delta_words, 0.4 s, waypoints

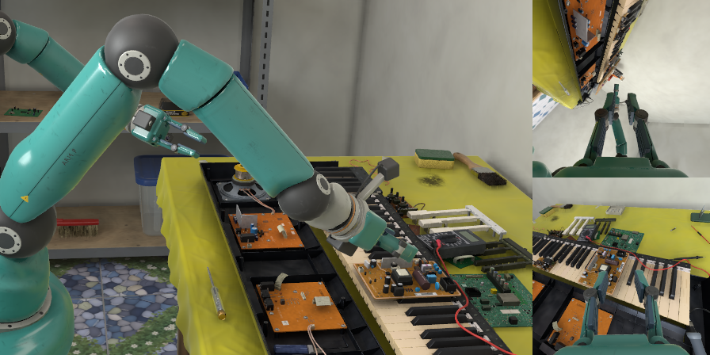R 237 541 1135, 68 52 51, 54 10 -83, 43. L -110 546 1551, 85 16 -49, 39 -83 40, 19. Camera 1502, 2 36 93, 100 -6 0

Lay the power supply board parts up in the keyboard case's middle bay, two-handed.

R right 43 down 45 away 95 tipnear 10 cw 19 tipleft 12 L right 123 down 53 near 65 tipaway 21 cw 2 tipright 10
